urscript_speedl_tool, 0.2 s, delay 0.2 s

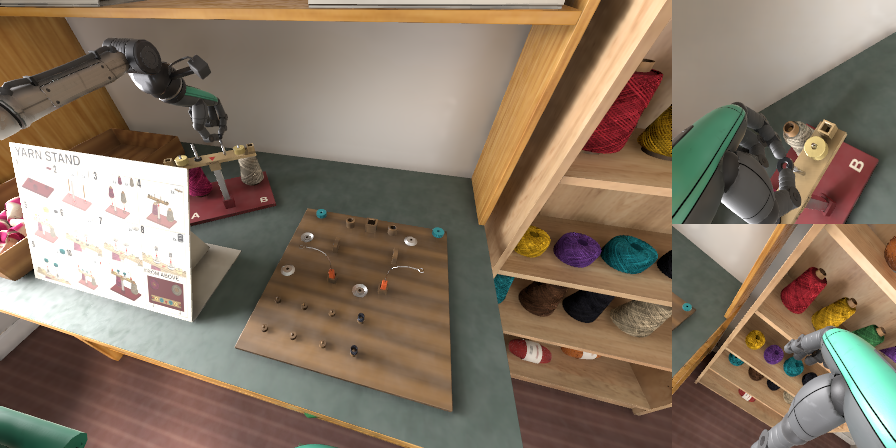R 428 72 139, -1 100 0, 21 0 98, 96, tips 15 -12 123, 21 106 124, 4 106 125, -13 107 122, -28 104 102. L -286 294 602, 8 100 -1, -18 0 -98, 5, tips 18 -32 107, 18 -59 108, 7 -45 64, -10 -42 58, -22 -41 52. Base. Head 12 39. Camera 508, -1 70 72, 100 2 0

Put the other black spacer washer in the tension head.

speedl(in_tool([0.000, 0.000, 0.000, 0.00, 0.00, 0.00]), a=5) # right
rq_move(0) # right
set_thumb([0.000, 0.000, 0.000]) # right
set_index([0.000, 0.000, 0.000]) # right
set_middle([0.000, 0.000, 0.000]) # right
set_ring([0.000, 0.000, 0.000]) # right
set_little([0.000, 0.000, 0.000]) # right
speedl(in_tool([-0.001, -0.001, 0.010, 0.00, 0.00, 0.00]), a=5) # left
rq_move(255) # left
set_thumb([0.000, 0.000, 0.000]) # left
set_index([0.000, 0.000, 0.000]) # left
set_middle([0.000, 0.000, 0.000]) # left
set_ring([0.000, 0.000, 0.000]) # left
set_little([0.000, 0.000, 0.000]) # left
set_base([0.000, 0.000, 0.00])
set_head([0.00, 0.00])
